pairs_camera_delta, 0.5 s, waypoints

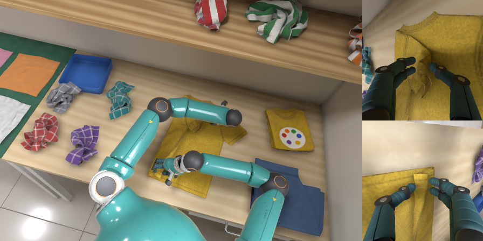R -86 213 1070, -55 30 78, -77 -54 -33, 28, tips 0 -23 145, 12 22 147, -12 22 146. L 112 -20 1226, -41 -4 91, 75 56 36, 28, tips 0 23 146, 12 -22 147, -12 -22 147. Base. Camera 1842, 6 -53 -84

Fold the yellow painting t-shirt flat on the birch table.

R: position x=+87 y=-12 z=-72 rotation rx=-8.5 ry=+20.5 rz=-14.5 grip=+9 thumb thumb_x=+0 thumb_y=-4 thumb_z=+0 index index_x=+0 index_y=+4 index_z=+0 middle middle_x=+0 middle_y=+4 middle_z=+0 | L: position x=+47 y=-17 z=-75 rotation rx=-6.6 ry=+15.5 rz=-10.3 grip=+9 thumb thumb_x=+0 thumb_y=+4 thumb_z=+0 index index_x=+0 index_y=-4 index_z=+0 middle middle_x=+0 middle_y=-3 middle_z=+0
